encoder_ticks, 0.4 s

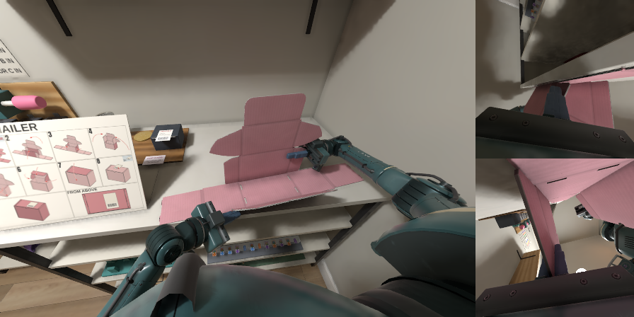R joints 42 53 -43 54 -26 96 -103, 484 -319 924, 3 100 0, -100 3 -2, 3. L joints 6 16 -43 123 34 -54 145, 351 -81 846, 36 -82 -45, 93 27 27, 0. Torso joints 355. Base. Head -15 41. Camera 110 -22 1291, 72 -20 -66, -27 -96 0
2523,2651,1554,2662,1757,3144,879,3,2112,2230,1556,3443,2435,1438,3702,0,355,0,0,2048,1872,2518

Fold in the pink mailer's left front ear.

2523,2646,1549,2652,1754,3150,884,0,2211,2205,1566,3344,2570,1425,3666,0,355,0,0,2048,1873,2518
